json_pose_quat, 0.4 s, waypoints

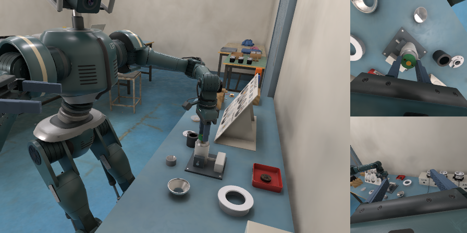R 336 -337 401, 77 63 -7, 63 -77 5, 110. L 468 173 130, 0 0 -100, -66 75 0, 37. Base. Camera 763 -585 566, -45 79 -41, 86 51 5
{"right": {"position": [0.336, -0.337, 0.401], "rotation": [0.214, -0.683, -0.261, -0.648], "gripper": 0.110}, "left": {"position": [0.468, 0.173, 0.130], "rotation": [0.000, 0.353, -0.936, 0.001], "gripper": 0.037}, "base": [0.000, 0.000, 0.000]}

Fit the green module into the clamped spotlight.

{"left": {"position": [0.468, 0.172, 0.128], "rotation": [0.001, 0.353, -0.936, 0.001], "gripper": 0.033}}
